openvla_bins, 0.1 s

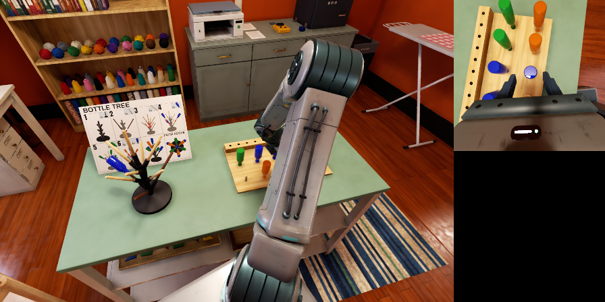R 230 14 894, 44 45 77, 45 64 -63, 56. Base. Head -28 46. Camera 789, -1 -70 -71

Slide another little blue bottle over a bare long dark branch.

129 129 129 128 129 129 131 128 128 128 128 128
